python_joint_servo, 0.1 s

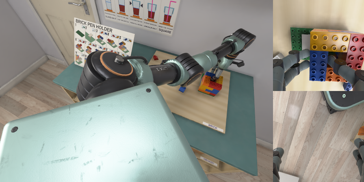R joints -27 19 100 17 -72 -67, 250 -332 608, 0 0 -100, 34 94 0, 126, tips 0 -75 146, 12 74 147, -12 74 147. L joints 58 14 40 7 -98 34, 665 384 894, 1 1 -100, -71 -70 -2, 30, tips 0 24 144, 12 -23 146, -12 -23 145. Torso joints 702. Base. Head 71 55. Camera 78 68 1452, 18 54 -82, 94 -33 0
right.servo_j([-0.478, 0.325, 1.743, 0.303, -1.257, -1.162])
right.gripper.move(0.126)
right.move_thumb(0.000, -0.075, 0.146)
right.move_index(0.012, 0.074, 0.147)
right.move_middle(-0.012, 0.074, 0.147)
left.servo_j([1.014, 0.249, 0.694, 0.122, -1.705, 0.587])
left.gripper.move(0.030)
left.move_thumb(0.000, 0.024, 0.144)
left.move_index(0.012, -0.023, 0.146)
left.move_middle(-0.012, -0.023, 0.145)
torso.move(0.702)
base.move(0.000, 0.000, 0.000)
head.move(1.235, 0.968)

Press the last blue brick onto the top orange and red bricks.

right.servo_j([-0.479, 0.325, 1.741, 0.304, -1.255, -1.163])
left.servo_j([1.017, 0.250, 0.714, 0.122, -1.727, 0.589])
left.gripper.move(0.032)
left.move_index(0.012, -0.024, 0.146)
left.move_middle(-0.012, -0.024, 0.145)
